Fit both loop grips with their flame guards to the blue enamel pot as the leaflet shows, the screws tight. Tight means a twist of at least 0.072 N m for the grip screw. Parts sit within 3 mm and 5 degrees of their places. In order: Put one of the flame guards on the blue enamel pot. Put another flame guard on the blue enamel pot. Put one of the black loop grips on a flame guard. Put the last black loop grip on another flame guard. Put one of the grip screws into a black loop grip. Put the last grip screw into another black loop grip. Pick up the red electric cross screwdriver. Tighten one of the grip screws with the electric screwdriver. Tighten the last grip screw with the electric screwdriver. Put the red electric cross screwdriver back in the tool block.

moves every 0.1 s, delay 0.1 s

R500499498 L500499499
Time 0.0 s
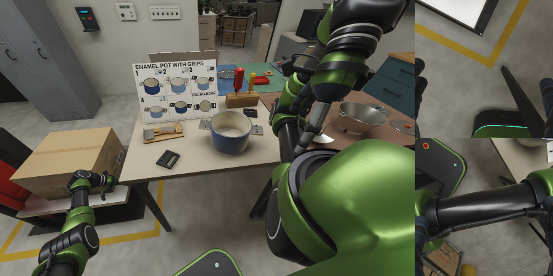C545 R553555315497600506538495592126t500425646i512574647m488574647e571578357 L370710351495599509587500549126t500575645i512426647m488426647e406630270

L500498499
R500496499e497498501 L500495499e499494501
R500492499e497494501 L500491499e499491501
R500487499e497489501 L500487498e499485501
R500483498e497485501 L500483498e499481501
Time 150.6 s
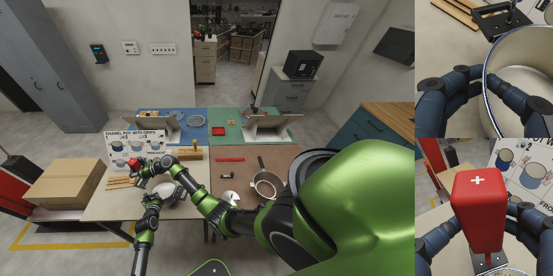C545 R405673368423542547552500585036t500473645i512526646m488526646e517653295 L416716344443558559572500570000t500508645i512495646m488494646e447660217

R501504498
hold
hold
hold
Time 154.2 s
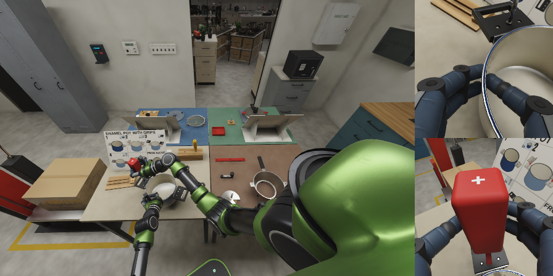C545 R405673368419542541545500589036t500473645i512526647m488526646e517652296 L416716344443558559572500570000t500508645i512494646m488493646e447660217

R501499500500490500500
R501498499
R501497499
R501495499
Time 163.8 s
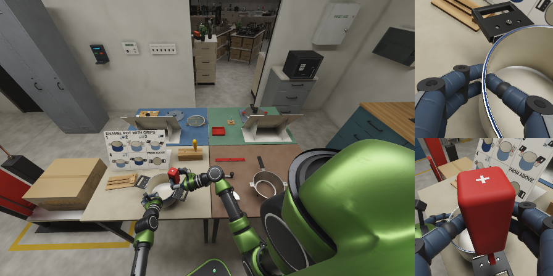C545 R459673353421540547551501586035t500476643i512528647m488529647e545660263 L416716345443558558572500570000t500508645i512494646m488493646e446661218

hold
R500504499
hold
hold
hold
Rt500518496i500475491
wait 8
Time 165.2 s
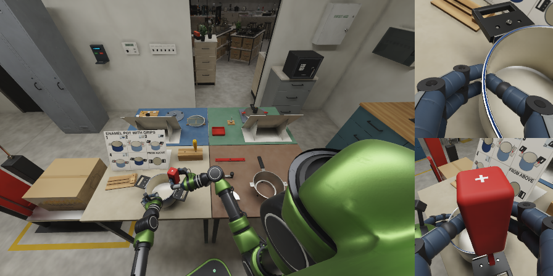C545 R459673353421540547551501586035t500475644i512527647m488528647e546660263 L416716345443558559572500570000t500508645i512494646m488493646e446661217

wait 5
R501502499
R501500499499502499500
R501499499499499499500
R501500499499495500500
R501500500500490500500
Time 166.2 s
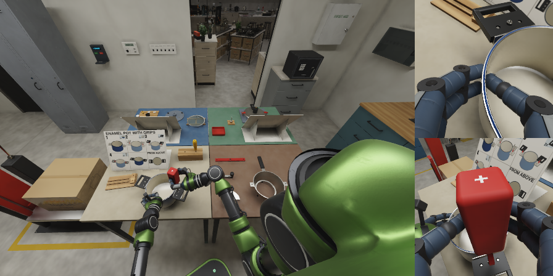C545 R459673352421541546550501586036t500474644i512527647m488528647e545660263 L416716345443558559572500570000t500508645i512494646m488493646e447660217

R501500500500486500500
R501500501500485500500
R501499501500487500500t500522493i500478491
R501498500500492500500
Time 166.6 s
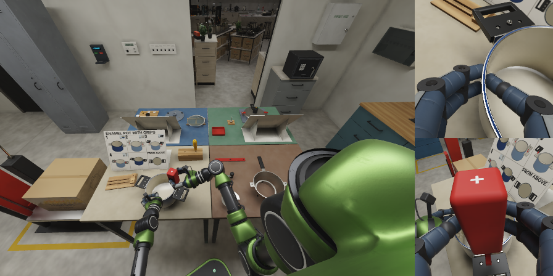C545 R459673352415541533537502593036t500472645i512525646m488525646e543661270 L416716345443558559572500570000t500508645i512494646m488493646e447660217

Ri500480493m500482494
R500495499
R500493499
hold
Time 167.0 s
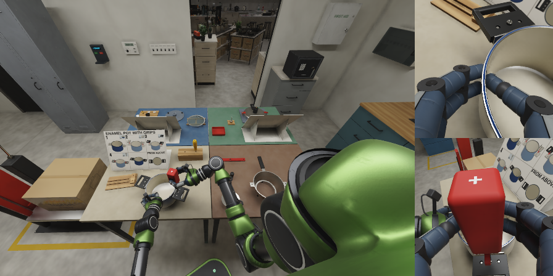C545 R459673352413541526530502595036t500472646i512524646m488525645e542660273 L416716344443558559572500570000t500508645i512494646m488493646e447660217

R501496498
hold
R501498498
hold
R501497499 Lt500486493i500511494m500512494
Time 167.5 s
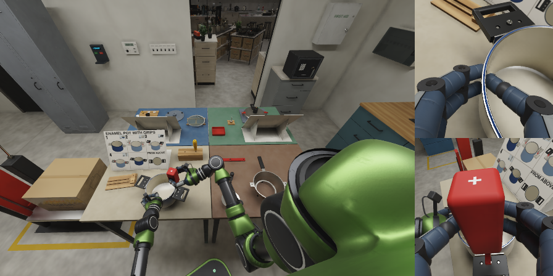C545 R459671352413541527530502595036t500472646i512524646m488525645e541660273 L416716344443558559572500570000t500508645i512494646m488493646e447660217

R501490499 Lt500495498i500504498m500504498
R501481500 Lt500501500i500499500m500499500
R500474509500504500500 Lt500502500i500498500m500498500
R500475522500510500500 L501498498t500503500i500497500m500497500
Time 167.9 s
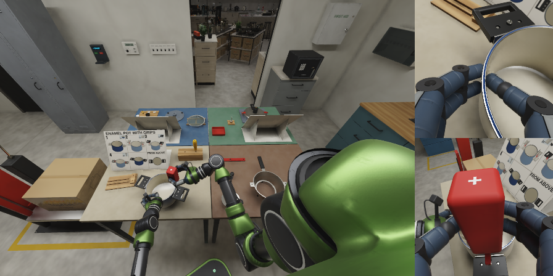C545 R459668353413541527530502595036t500472646i512524646m488525645e541660274 L416716344443558559572500570001t500510645i512493646m488492646e447660217

R500484538500517500500 L501490499t500504500i500496500m500496500
R500496550501522500500 L500480499t500512500i500487500m500488500
R500504557501525500500 L497466497t500516500i500482500m500483500
R500507559501527500500 L491457493t500513500i500485501
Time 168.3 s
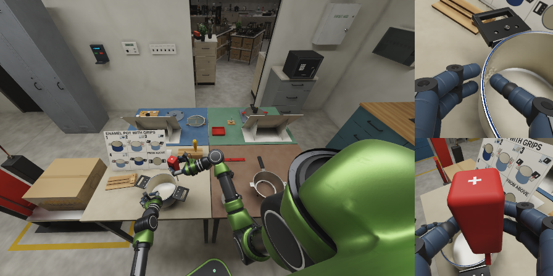C545 R459663367420541544548502587036t500472646i512524646m488525645e540660278 L416712344443558559572500570017t500518645i512485646m488484646e447661216

R500507559500527500500 L480453485m500491500
R499508558500527500500t500525492 L470455477501500501500t500503500
R499507559500527500500 L462458472i500498500
R499508559501527500500 L459460470
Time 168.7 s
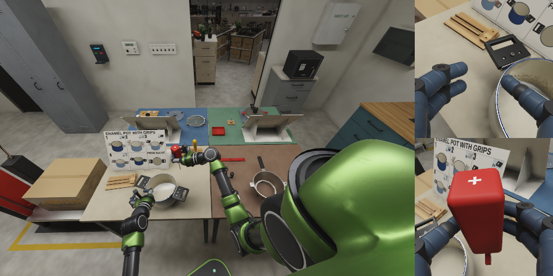C545 R459666389437541566573502568036t500472646i512524646m488525645e538659283 L409697339443558559572500569039t500528645i512473647m488472646e447660211

R499507560501527500500 L458460470501499501500
R499508560501527500500 L458460470
R498507560500527500500 L458460470
R499507559500526500500 L458460470501499501500
